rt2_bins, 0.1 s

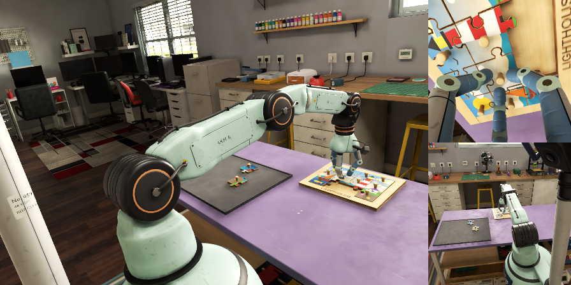R -127 -710 859, 1 -1 -100, 82 58 1, 22, tips 0 -19 147, 16 9 147, -16 10 146. Base. Camera -530 262 1379, 69 -64 -34, -71 -69 -13

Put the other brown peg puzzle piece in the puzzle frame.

0 134 132 136 129 128 119 214 128 128 128 128 128 128 128 128 128 128 128 128
